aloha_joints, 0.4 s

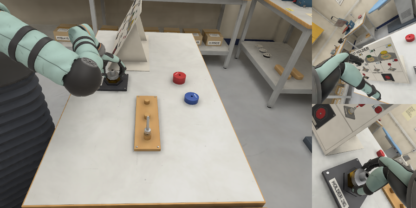R joints 36 60 -54 128 58 -108 124, 412 -240 41, 0 -1 -100, 94 -35 0, 49, tips 13 8 104, 20 71 106, 5 70 105. L joints 115 27 -75 92 110 -108 124, 460 -82 333, 0 0 -100, -100 0 0, 81, tips 13 10 103, 18 -89 104, 3 -90 105. Torso joints 302. Base. Camera 19 -908 525, 54 55 -64, 74 -67 5
[2.004, 0.476, -1.314, 1.606, 1.924, -1.888, 2.169, 1.00, 0.013, 0.010, 0.103, 0.018, -0.089, 0.104, 0.003, -0.090, 0.105, 0.634, 1.053, -0.941, 2.234, 1.004, -1.892, 2.170, 0.61, 0.013, 0.008, 0.104, 0.020, 0.071, 0.106, 0.005, 0.070, 0.105, 0.302, 0.000, 0.000, 0.000]

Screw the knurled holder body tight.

[2.000, 0.478, -1.314, 1.606, 1.921, -1.886, 2.166, 1.00, 0.013, 0.010, 0.103, 0.018, -0.089, 0.104, 0.003, -0.090, 0.105, 0.703, 1.334, -1.053, 2.158, 1.005, -0.883, 0.941, 0.67, 0.013, 0.006, 0.104, 0.020, 0.072, 0.106, 0.006, 0.072, 0.105, 0.303, 0.000, 0.000, 0.000]
